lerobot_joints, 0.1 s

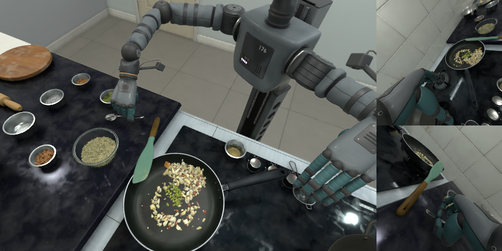R joints 91 47 -95 87 100 -38 -18, 560 -111 33, 19 11 -98, 61 77 21, 0, tips 19 36 106, 21 53 109, 6 45 63, -11 43 56, -22 42 51. L joints 119 86 -67 103 93 -105 17, 350 385 246, 0 0 -100, -100 0 0, 96, tips 15 12 123, 21 -106 124, 4 -106 125, -13 -107 122, -28 -104 102. Torso joints 674. Camera 676 376 628, -36 -47 -80, -82 57 3
{"right_j1.pos": 91.1, "right_j2.pos": 47.1, "right_j3.pos": -94.7, "right_j4.pos": 86.5, "right_j5.pos": 100.1, "right_j6.pos": -37.6, "right_j7.pos": -17.9, "right_grip.pos": 0, "right_thumb_x.pos": 18.5, "right_thumb_y.pos": 35.8, "right_thumb_z.pos": 105.9, "right_index_x.pos": 21.0, "right_index_y.pos": 52.8, "right_index_z.pos": 108.5, "right_middle_x.pos": 6.4, "right_middle_y.pos": 45.1, "right_middle_z.pos": 62.5, "right_ring_x.pos": -10.5, "right_ring_y.pos": 42.8, "right_ring_z.pos": 55.8, "right_little_x.pos": -22.2, "right_little_y.pos": 41.6, "right_little_z.pos": 50.8, "left_j1.pos": 119.1, "left_j2.pos": 86.0, "left_j3.pos": -67.1, "left_j4.pos": 102.9, "left_j5.pos": 92.9, "left_j6.pos": -104.7, "left_j7.pos": 17.2, "left_grip.pos": 100, "left_thumb_x.pos": 15.0, "left_thumb_y.pos": 12.0, "left_thumb_z.pos": 123.1, "left_index_x.pos": 21.1, "left_index_y.pos": -105.6, "left_index_z.pos": 124.2, "left_middle_x.pos": 4.0, "left_middle_y.pos": -106.2, "left_middle_z.pos": 125.3, "left_ring_x.pos": -12.5, "left_ring_y.pos": -106.9, "left_ring_z.pos": 121.5, "left_little_x.pos": -28.1, "left_little_y.pos": -104.4, "left_little_z.pos": 102.2, "t1.pos": 673.8}

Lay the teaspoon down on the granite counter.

{"right_j1.pos": 88.7, "right_j2.pos": 47.4, "right_j3.pos": -95.3, "right_j4.pos": 86.5, "right_j5.pos": 98.1, "right_j6.pos": -35.3, "right_j7.pos": -18.6, "right_grip.pos": 0, "right_thumb_x.pos": 19.4, "right_thumb_y.pos": 41.0, "right_thumb_z.pos": 103.4, "right_index_x.pos": 20.8, "right_index_y.pos": 45.9, "right_index_z.pos": 103.7, "right_middle_x.pos": 6.4, "right_middle_y.pos": 45.1, "right_middle_z.pos": 62.4, "right_ring_x.pos": -10.7, "right_ring_y.pos": 43.0, "right_ring_z.pos": 55.6, "right_little_x.pos": -21.8, "right_little_y.pos": 41.6, "right_little_z.pos": 50.8, "left_j1.pos": 119.1, "left_j2.pos": 86.0, "left_j3.pos": -67.0, "left_j4.pos": 103.0, "left_j5.pos": 92.9, "left_j6.pos": -104.7, "left_j7.pos": 17.3, "left_grip.pos": 100, "left_thumb_x.pos": 15.0, "left_thumb_y.pos": 12.0, "left_thumb_z.pos": 123.1, "left_index_x.pos": 21.1, "left_index_y.pos": -105.6, "left_index_z.pos": 124.2, "left_middle_x.pos": 4.0, "left_middle_y.pos": -106.2, "left_middle_z.pos": 125.3, "left_ring_x.pos": -12.5, "left_ring_y.pos": -106.9, "left_ring_z.pos": 121.5, "left_little_x.pos": -28.1, "left_little_y.pos": -104.4, "left_little_z.pos": 102.2, "t1.pos": 673.8}
